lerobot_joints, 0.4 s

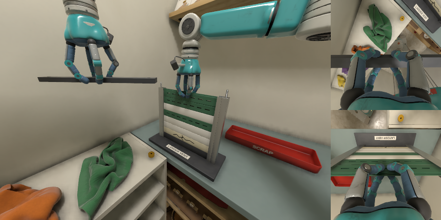R joints 83 39 -67 68 88 -93 54, 568 -187 265, 1 1 -100, 99 -15 0, 12, tips 0 -13 122, 13 0 123, 0 13 123, -12 0 123. L joints 94 37 -70 82 -82 95 1, 495 94 337, 0 -1 -100, 44 -90 1, 36, tips 0 25 122, 25 0 122, 0 -25 122, -24 0 123. Torso joints 510. Base. Head -12 21. Camera 168 -19 363, 91 -19 -36, -20 -98 0
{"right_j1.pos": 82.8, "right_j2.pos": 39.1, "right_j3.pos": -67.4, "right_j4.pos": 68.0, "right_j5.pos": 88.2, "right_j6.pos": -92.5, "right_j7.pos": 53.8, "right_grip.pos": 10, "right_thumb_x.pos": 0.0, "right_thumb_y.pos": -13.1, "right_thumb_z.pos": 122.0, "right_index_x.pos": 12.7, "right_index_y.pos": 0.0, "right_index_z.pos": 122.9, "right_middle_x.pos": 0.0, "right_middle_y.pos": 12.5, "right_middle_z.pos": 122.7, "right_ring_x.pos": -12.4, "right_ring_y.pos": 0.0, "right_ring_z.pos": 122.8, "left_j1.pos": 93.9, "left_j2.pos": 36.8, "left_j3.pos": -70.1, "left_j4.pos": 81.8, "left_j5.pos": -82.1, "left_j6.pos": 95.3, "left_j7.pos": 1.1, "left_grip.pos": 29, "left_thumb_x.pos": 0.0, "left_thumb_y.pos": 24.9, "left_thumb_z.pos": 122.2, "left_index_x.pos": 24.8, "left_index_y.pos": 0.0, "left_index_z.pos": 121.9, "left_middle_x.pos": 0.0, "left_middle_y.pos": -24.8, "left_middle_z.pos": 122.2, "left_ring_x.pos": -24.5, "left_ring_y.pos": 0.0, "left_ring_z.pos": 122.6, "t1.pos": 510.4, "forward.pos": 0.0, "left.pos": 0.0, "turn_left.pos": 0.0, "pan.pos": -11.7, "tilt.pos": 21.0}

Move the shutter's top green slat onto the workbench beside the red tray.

{"right_j1.pos": 85.3, "right_j2.pos": 39.6, "right_j3.pos": -66.1, "right_j4.pos": 67.5, "right_j5.pos": 89.5, "right_j6.pos": -95.5, "right_j7.pos": 53.6, "right_grip.pos": 0, "right_thumb_x.pos": 0.0, "right_thumb_y.pos": 4.3, "right_thumb_z.pos": 111.8, "right_index_x.pos": -14.1, "right_index_y.pos": 0.0, "right_index_z.pos": 103.4, "right_middle_x.pos": 0.0, "right_middle_y.pos": -14.5, "right_middle_z.pos": 103.5, "right_ring_x.pos": 14.6, "right_ring_y.pos": 0.0, "right_ring_z.pos": 103.7, "left_j1.pos": 94.0, "left_j2.pos": 36.8, "left_j3.pos": -70.1, "left_j4.pos": 81.9, "left_j5.pos": -82.1, "left_j6.pos": 95.4, "left_j7.pos": 1.1, "left_grip.pos": 17, "left_thumb_x.pos": 0.0, "left_thumb_y.pos": 4.5, "left_thumb_z.pos": 111.9, "left_index_x.pos": -3.2, "left_index_y.pos": 1.0, "left_index_z.pos": 106.9, "left_middle_x.pos": -1.0, "left_middle_y.pos": 4.2, "left_middle_z.pos": 106.2, "left_ring_x.pos": 5.5, "left_ring_y.pos": 1.0, "left_ring_z.pos": 104.6, "t1.pos": 510.5, "forward.pos": 0.0, "left.pos": 0.0, "turn_left.pos": 0.0, "pan.pos": -11.7, "tilt.pos": 21.0}
